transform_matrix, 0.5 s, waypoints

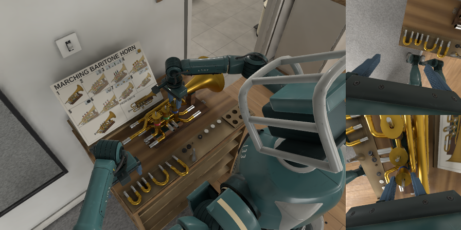R 547 -52 172, 0 0 -100, 100 5 0, 36. L 349 328 247, 1 0 -100, 0 -100 0, 110. Base. Camera -20 396 1037, 48 -37 -80, -64 -77 -3
right matrix: -0.053 0.999 -0.002 0.547 0.999 0.053 0.001 -0.052 0.001 -0.002 -1.000 0.172; gripper: 0.036
left matrix: 1.000 0.000 0.008 0.349 0.000 -1.000 -0.004 0.328 0.008 0.004 -1.000 0.247; gripper: 0.110
base: 0.000 0.000 0.000

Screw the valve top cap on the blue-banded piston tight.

right matrix: 0.371 0.929 0.005 0.548 0.929 -0.371 -0.001 -0.052 0.001 0.006 -1.000 0.173; gripper: 0.031
left matrix: 1.000 0.000 0.008 0.349 0.000 -1.000 -0.005 0.329 0.008 0.005 -1.000 0.247
